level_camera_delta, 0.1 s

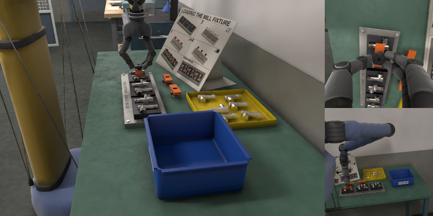R -97 365 1060, -1 100 0, 98 1 20, 30, tips 0 -28 176, 15 25 177, -15 24 177. Base. Camera 456, 0 47 88, 100 0 0

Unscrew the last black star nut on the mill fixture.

R501500501500499500484t500517494i500489497m500489497 B500500500
